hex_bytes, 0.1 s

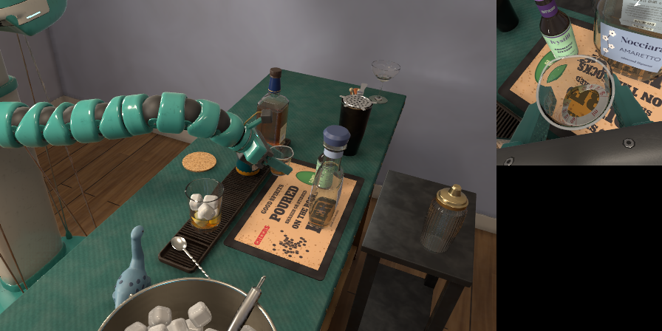R 107 603 876, 76 61 20, 26 -1 -96, 57. Camera 722, 2 58 82, 100 -4 0

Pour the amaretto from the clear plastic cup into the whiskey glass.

7FE87371A7707E8801875
